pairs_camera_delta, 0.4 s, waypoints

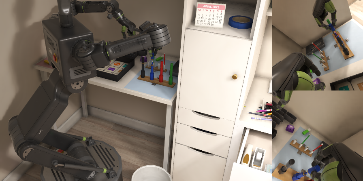R 94 -210 1830, 0 84 55, 50 -48 72, 7, tips 16 35 124, 24 57 125, 6 57 125, -10 43 56, -22 42 51. L -45 -316 1965, 0 84 54, -97 -14 22, 8, tips 15 -30 124, 15 -63 125, 7 -43 74, -9 -40 66, -21 -39 59. Base. Camera 1006, 0 -84 -55

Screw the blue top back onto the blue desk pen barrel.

R: position x=+0 y=+17 z=+11 rotation rx=+0.0 ry=-0.9 rz=-0.1 grip=-7 thumb thumb_x=+1 thumb_y=+10 thumb_z=-3 index index_x=-1 index_y=-7 index_z=-2 middle middle_x=+0 middle_y=-4 middle_z=-3 ring ring_x=+0 ring_y=+0 ring_z=+0 little little_x=+0 little_y=+0 little_z=+0 | L: position x=+0 y=-1 z=+1 rotation rx=+0.1 ry=-0.1 rz=-0.5 grip=+1 thumb thumb_x=+0 thumb_y=+0 thumb_z=+0 index index_x=+0 index_y=-1 index_z=+0 middle middle_x=+0 middle_y=+0 middle_z=+0 ring ring_x=+0 ring_y=+0 ring_z=+0 little little_x=+0 little_y=+0 little_z=+0 | base forward=-1 left=+0 turn_left=+0.0
